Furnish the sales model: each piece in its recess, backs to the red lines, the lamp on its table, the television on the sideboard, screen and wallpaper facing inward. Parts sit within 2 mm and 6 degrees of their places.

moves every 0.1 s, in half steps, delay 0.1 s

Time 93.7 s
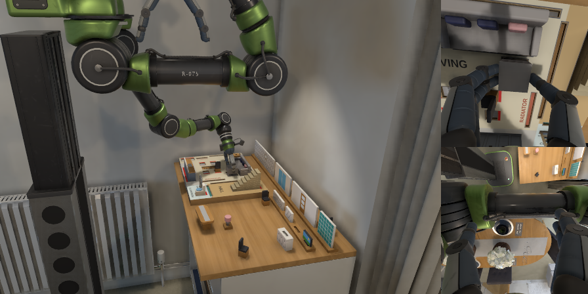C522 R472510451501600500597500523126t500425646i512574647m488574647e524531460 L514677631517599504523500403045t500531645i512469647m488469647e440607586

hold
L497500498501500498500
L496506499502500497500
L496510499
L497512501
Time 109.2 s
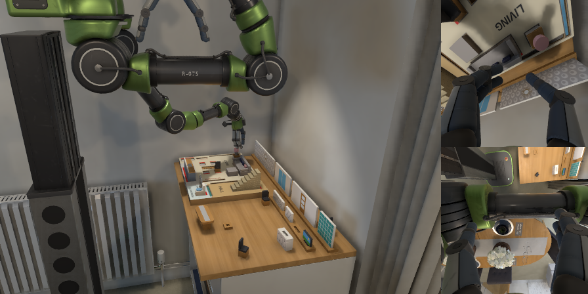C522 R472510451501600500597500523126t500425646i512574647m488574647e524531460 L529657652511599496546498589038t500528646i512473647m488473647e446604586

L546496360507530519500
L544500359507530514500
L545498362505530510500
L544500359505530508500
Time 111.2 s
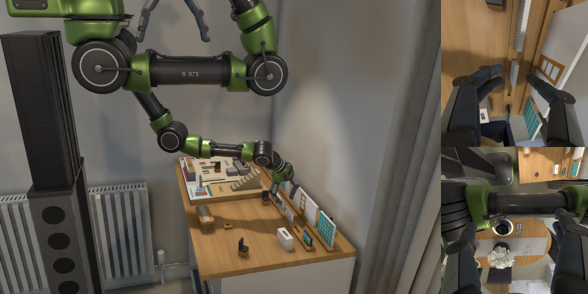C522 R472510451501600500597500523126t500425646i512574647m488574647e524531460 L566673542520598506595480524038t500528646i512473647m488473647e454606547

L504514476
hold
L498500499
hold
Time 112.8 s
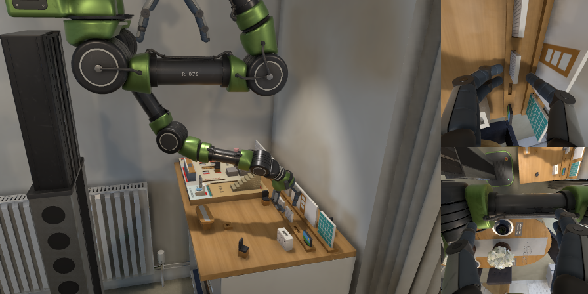C522 R472510451501600500597499523126t500425646i512574647m488574647e524531460 L567677539524597506594475522038t500528646i512473647m488473647e454606546

L497534501
L497528501
L497520501
L497512501
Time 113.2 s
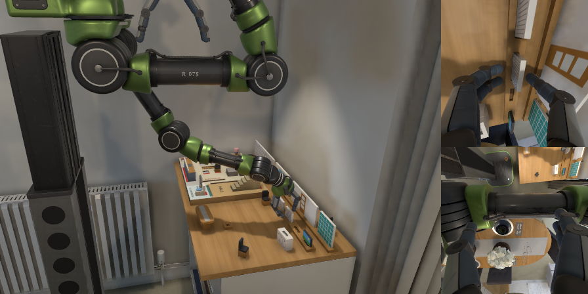C522 R472510451501600500597500523126t500425646i512574647m488574647e524531460 L567683539525597505594475522038t500528646i512473647m488473647e456605545

hold
hold
hold
Lt500493500i500506500m500505500
Li500509498m500509498
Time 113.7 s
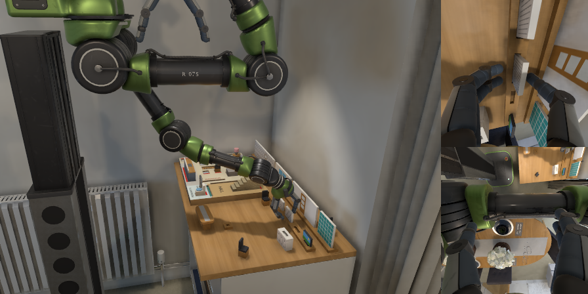C522 R472510451501600500597499523126t500425646i512574647m488574647e524531460 L567684539525597505594475522038t500528646i512473647m488473647e456604545

Lt500493500i500509497m500509497
Lt500494500i500509497m500509497
Li500509497m500509497
Li500509497m500509497
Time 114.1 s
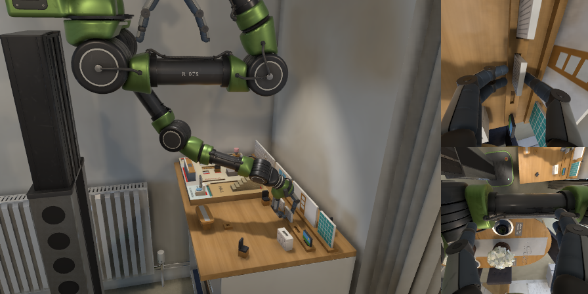C522 R472510451501600500597499523126t500425646i512574647m488574647e524531460 L567684539525597505594475522019t500519646i512484644m488483644e456604545

Li500509497m500509497
Li500509496m500509496
Li500508496m500508496
Li500508496m500508496
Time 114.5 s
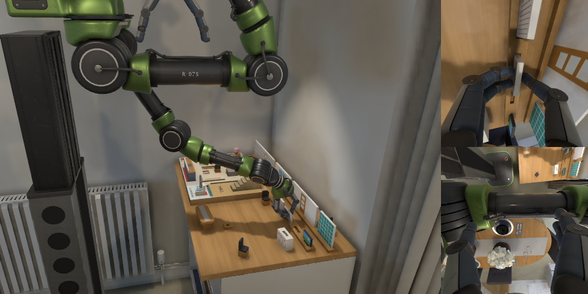C522 R472510451501600500597499523126t500425646i512574647m488574647e524531460 L567684539525597505594475522007t500518646i512494640m488494640e456604545

Li500508495m500508495
Lt500497499i500508495m500508495
Lt500495498i500508495m500508495
L497496501t500492497i500508495m500507495
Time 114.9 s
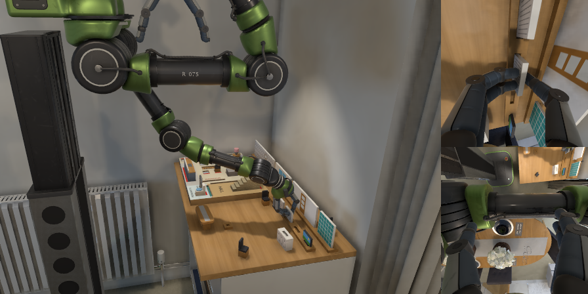C522 R472510451500600500597500523126t500425646i512574647m488574647e524531460 L567684539525597505594475522003t500521646i512500637m488500636e456604545

L497486501t500488496m500507496
L497474501t500487495i500507495
L497450501
L497428505
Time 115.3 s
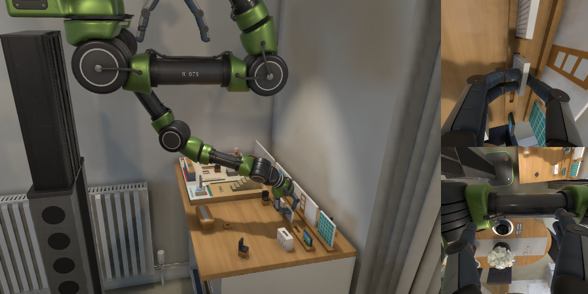C522 R472510451501600500597500523126t500425646i512574647m488574647e524531460 L567682539525597505594475523003t500521646i512501636m488501636e455605546

L487410516500496500500t500496499i500506497m500506498
L476404532500490500500t500493499i500506498
L461404556500482500500t500491499
L447410578501474498500t500490498i500506497
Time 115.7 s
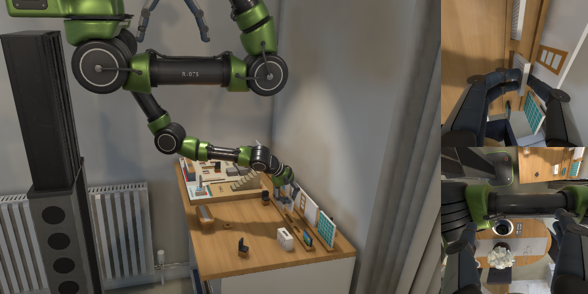C522 R472510451500600500597500523126t500425646i512574647m488574647e524531460 L565667542525597506593474525003t500522647i512502636m488502636e448609547

L431428598501468498500t500488496i500507496m500505498
L421450613501462498500t500487496i500508495
L415474623500460500500
L413488625502458501500
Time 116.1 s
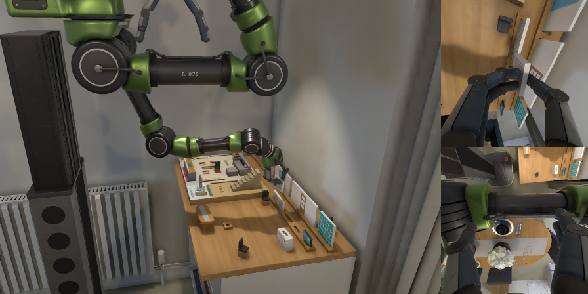C522 R472510451500600500597500523126t500425646i512574647m488574647e524531460 L552655561524596511585473545003t500521647i512501637m488501637e438614552

L413496625502458501500
L415500623503458499500
L413500625503460499500
L415500623503460499500
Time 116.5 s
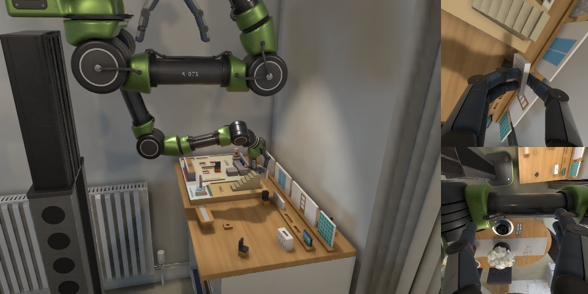C522 R472510451500600500597500523126t500425646i512574647m488574647e524531460 L540655580521596517574473562003t500521647i512501637m488501637e428617555

L415498623503460499500
L415500623503458499500
L415500623503458499500
L415498623503458499500
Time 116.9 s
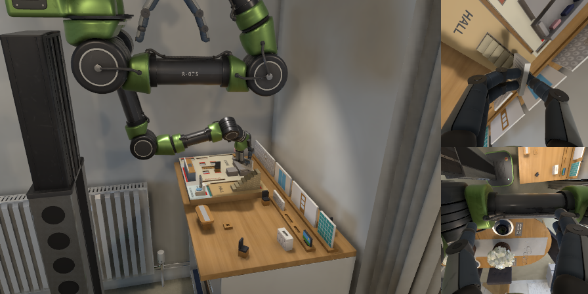C522 R472510451501600500597499523126t500425646i512574647m488574647e524531460 L525655601517596522557472578003t500521647i512501637m488501637e421618557

L415498623503460499500
L415498623503460499500
L415498623503460499500
L415500623502458501500
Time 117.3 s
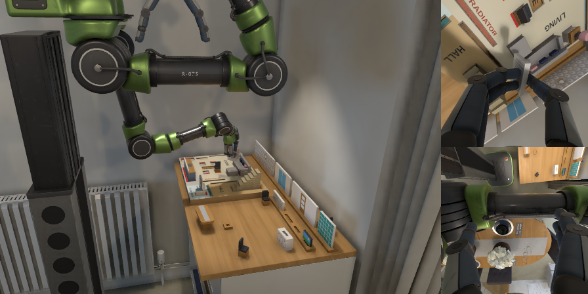C522 R472510451501600500597500523126t500425646i512574647m488574647e524531460 L511655623512596526536471589003t500521647i512501637m488501637e419618559

L415504623502458501500
L416510622502458501500
L416524622504460501500
L415540623504460501500
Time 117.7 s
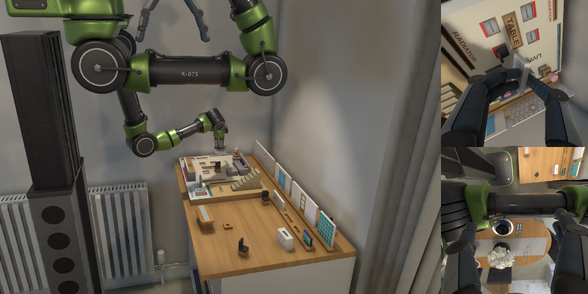C522 R472510451501600500597499523126t500425646i512574647m488574647e524531460 L496656644505596528514471595003t500521647i512501637m488501637e420618564

L416558622503460499500
L417570620502460501500
L427572608502464501500
L437566593502470501500
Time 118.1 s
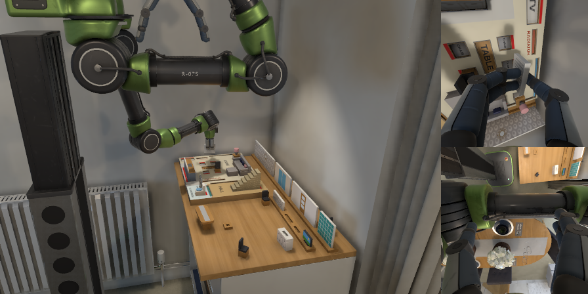C522 R472510451501600500597499523126t500425646i512574647m488574647e524531460 L482666665498596530491470595003t500521647i512501637m488501637e424616572

L455548566503478499500
L468532541503486499500
L482514520
hold
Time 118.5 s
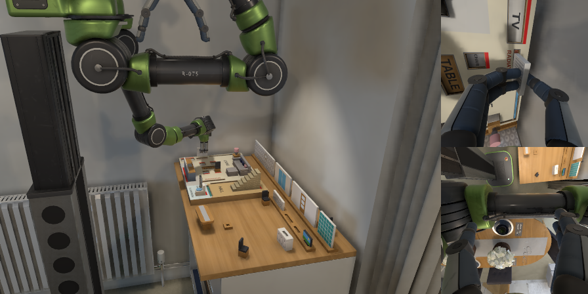C522 R472510451501600500597500523126t500425646i512574647m488574647e524531460 L475675677494595530479470593003t500521647i512501637m488501637e426614578

L497498501
hold
hold
hold
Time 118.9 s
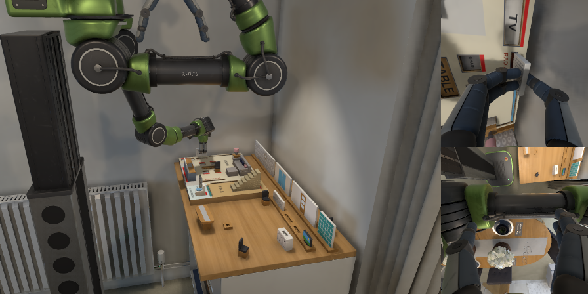C522 R472510451501600500597499523126t500425646i512574647m488574647e524531460 L474675677494595530479469593003t500521647i512501637m488501637e427614578

hold
L499498497
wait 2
L499502497501498498500
L501506498501496496500
L501510498
L501512498
